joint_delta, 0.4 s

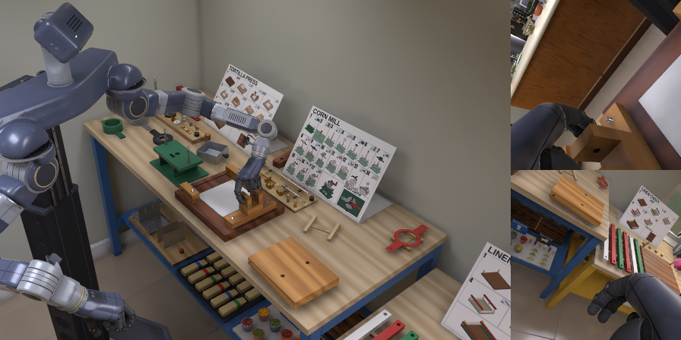R joints 97 63 -79 101 91 -78 -46, 391 -374 207, 1 0 -100, 71 71 0, 44, tips 15 17 124, 24 77 125, 6 77 126, -10 40 66, -21 39 59. L joints 71 69 -92 67 112 -87 -132, 443 350 117, 29 -16 -95, 47 88 -1, 60, tips 15 -11 124, 24 -87 125, 6 -87 126, -10 -43 56, -22 -42 51. Torso joints 691. Base. Camera 999 -996 1172, -31 78 -54, 92 38 1

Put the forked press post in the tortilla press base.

R499500500500500500501500t500500500m500499500r500500500l500500500 L496493499492494504495485t502478497i499512500m500512499r500500500l501501501 B500500500
